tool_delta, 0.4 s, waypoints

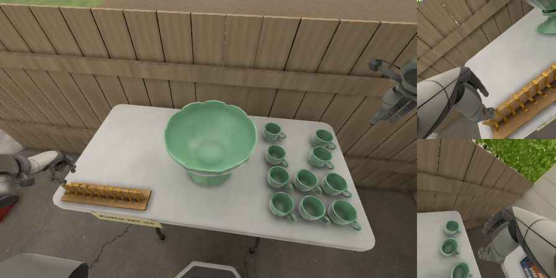R 493 383 398, -1 100 2, 84 0 54, 34, tips 14 25 134, 25 76 136, 6 76 136, -11 77 131. L -508 614 336, 3 100 -3, -20 -2 -98, 17, tips 15 -27 134, 16 -74 135, 7 -47 80, -11 -43 71. Base. Head 7 50. Camera 731, 0 77 64, 100 0 0

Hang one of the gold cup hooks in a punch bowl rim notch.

R500500500t500499500i500500500m500500500r500501500 L469521514503496489501t500500500i500500500m500500500r500500499 B500500500
